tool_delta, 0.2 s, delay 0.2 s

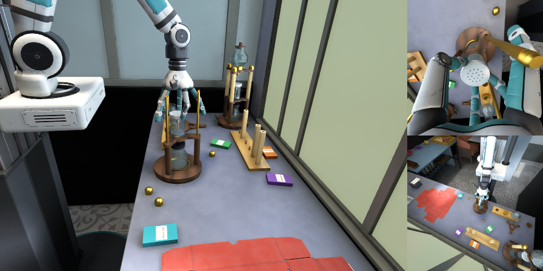R -80 292 781, 0 100 -7, -57 6 82, 55, tips 0 -34 147, 89 -29 145, 21 29 147, -21 29 146, -89 -29 145. Base. Camera 531, 2 43 90, 100 -4 0

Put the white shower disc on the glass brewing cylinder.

R500500498500500500503t500498500i500500500m501502500r499502500l500500500 B500500500
